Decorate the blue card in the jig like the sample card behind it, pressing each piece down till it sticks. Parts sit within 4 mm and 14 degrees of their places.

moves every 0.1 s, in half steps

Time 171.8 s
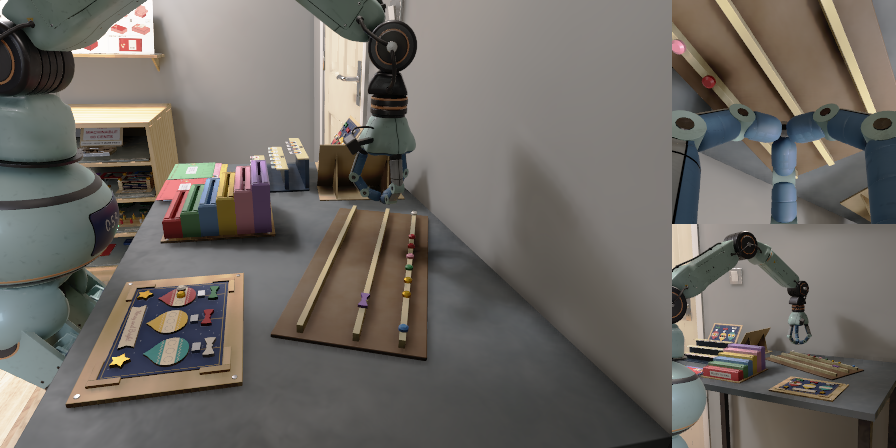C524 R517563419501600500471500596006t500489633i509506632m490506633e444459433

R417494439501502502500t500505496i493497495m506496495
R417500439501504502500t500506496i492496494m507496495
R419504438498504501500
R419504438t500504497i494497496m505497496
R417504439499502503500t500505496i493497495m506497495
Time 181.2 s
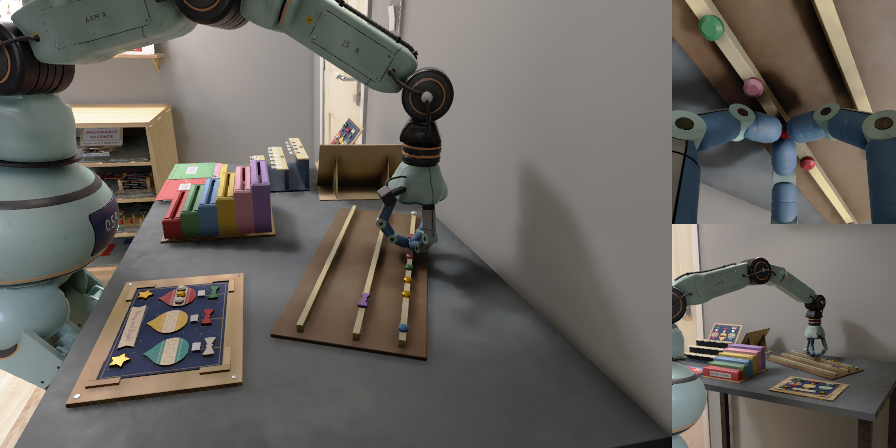C524 R531578407500600500468500595006t500489632i510506632m490506633e453482424

R500490500
R500480500
R497472499i495497497m505497496
R485462491t500504497i494497496m506496495
R469454481500502500500
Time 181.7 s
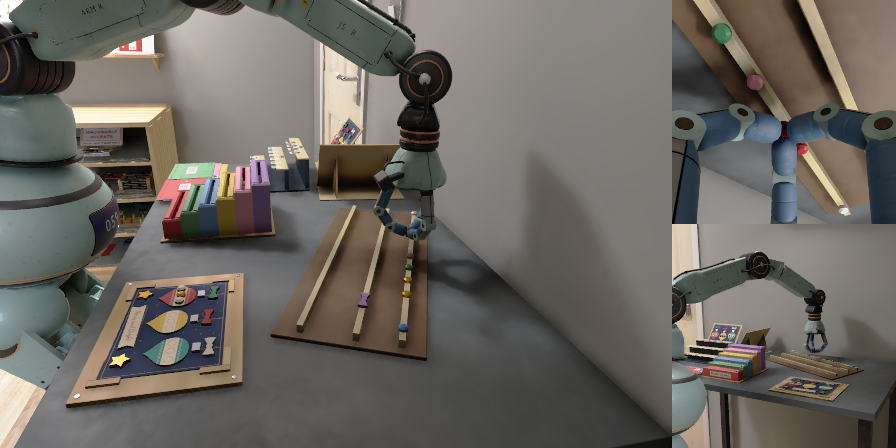C524 R530573406500600500468500595006t500489632i510506632m490506632e452477424

R448450469500504500500t500505496i493496495m507495494
R428454460500504500500
R415468454
R409482448500504500500
R405494446
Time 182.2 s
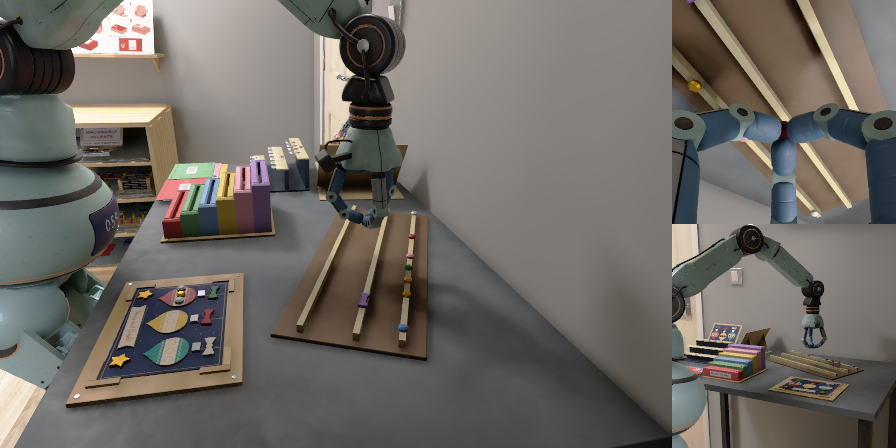C524 R510563395501600500472500596006t500489632i510506632m490505632e440455421

R405500446499504503500
R405506446499504503500
R406508448
R406508448500504500500
R405506446
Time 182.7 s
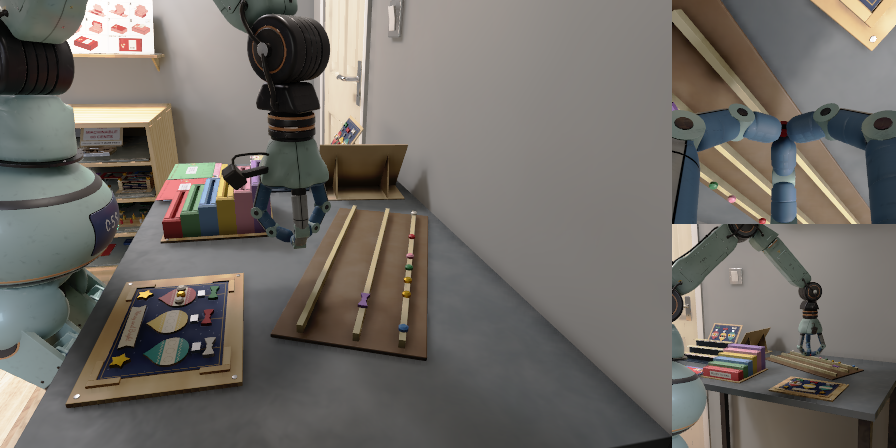C524 R481564380501600500475500597006t500489632i510506632m490505632e428444415

R406508448499504503500
R406512448499504503500
R406514448498504501500
R407516450498504501500
R416518453501504502500
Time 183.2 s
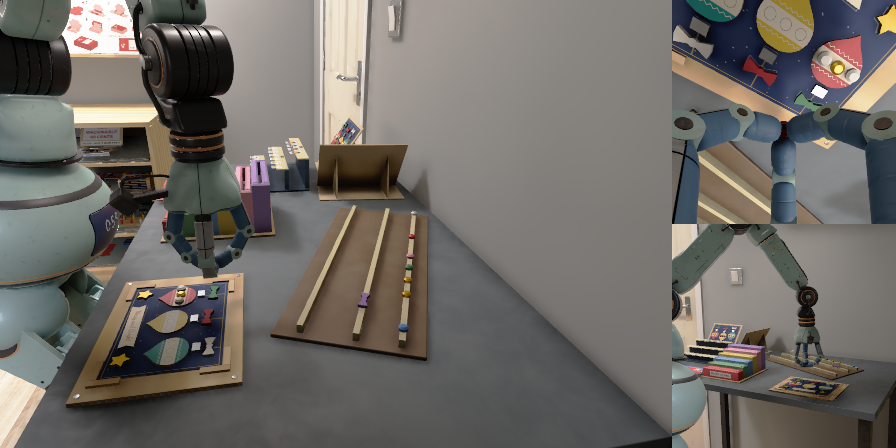C524 R456568366500600500479501598006t500489632i510506632m490505632e419439408

R431520461
R449518471498502501500
R465512482498502501500
R483506492
hold
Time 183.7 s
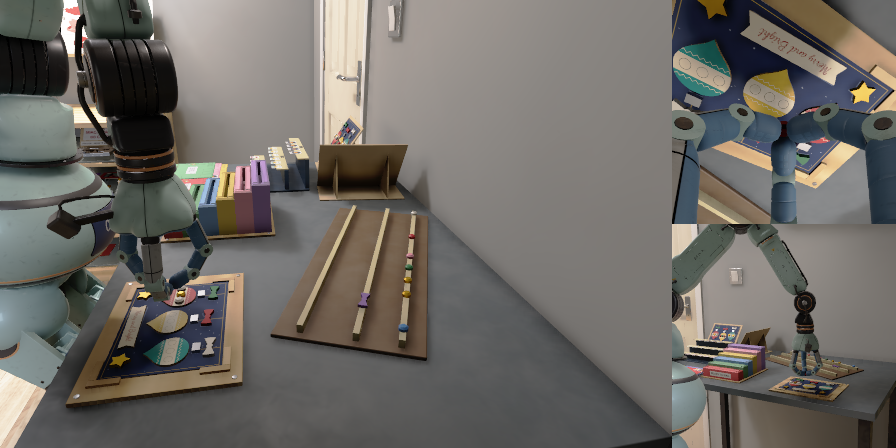C524 R445571360500600500480500598006t500489632i510506632m490505632e416439402

hold
hold
R500518500
R500534500
R501538502t500505497i493495495m508496494
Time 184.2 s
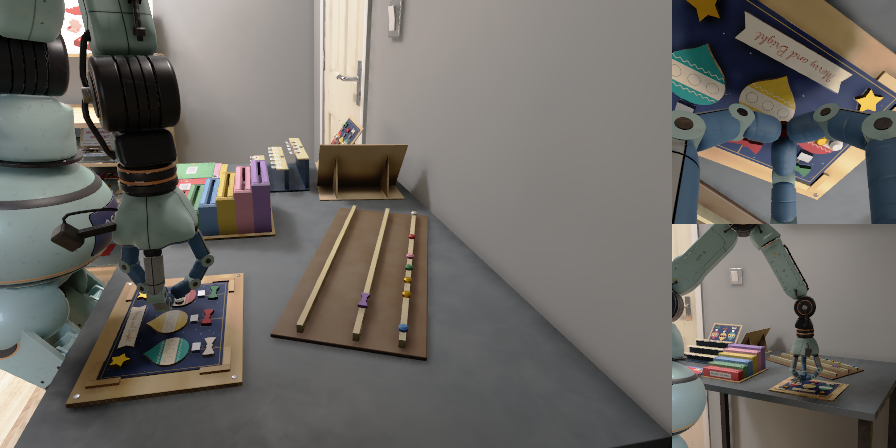C524 R445576360500600500480500598006t500489632i510506632m490505632e418441401

R501530502
R501522502
R500514500
R500512500
R500510500
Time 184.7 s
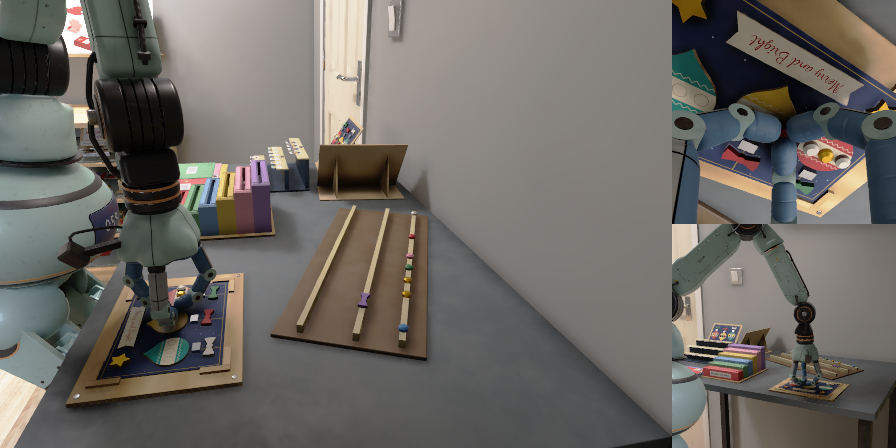C524 R445580361500600499480501598006t500489632i510505632m491506632e420444399

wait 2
R500506500t500504498i494496496m505496496
R500504500t500501499i498499499m502499499
Rt500499500i501500500m499500500
R500502500t500497500i503502500m497502500
Rt500494500i505503500m495503500
R500498500i505503501m495503501
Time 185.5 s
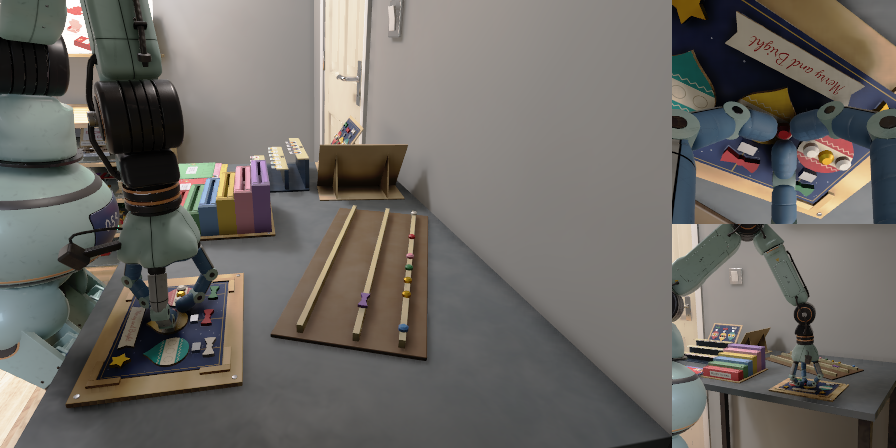C524 R445580361500600500480500598014t500485632i513507632m487507632e420444399

R500492500
R500488500t500498501
R500480500
R503472501
R516460507
